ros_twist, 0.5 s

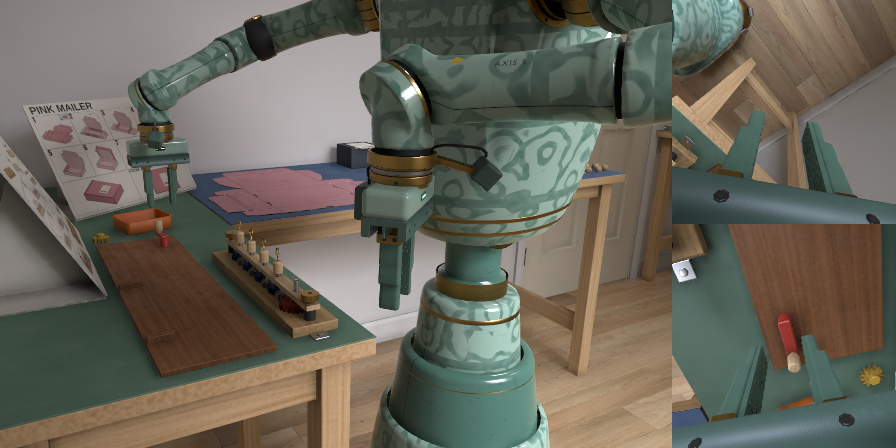R 445 -424 108, -1 0 -100, 100 0 -1, 32. L 349 278 153, 0 -1 -100, 76 65 0, 35. Base. Camera 694 790 403, -45 -85 -28, -88 47 1

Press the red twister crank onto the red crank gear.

right_twist: {linear: {x: 0.002, y: -0.004, z: -0.049}, angular: {x: 0.00, y: 0.00, z: 0.00}}
right_gripper: {position: 0.032}
left_twist: {linear: {x: 0.000, y: 0.000, z: 0.000}, angular: {x: 0.00, y: 0.00, z: 0.00}}
left_gripper: {position: 0.035}
cmd_vel: {linear: {x: 0.000, y: 0.000}, angular: {z: 0.000}}
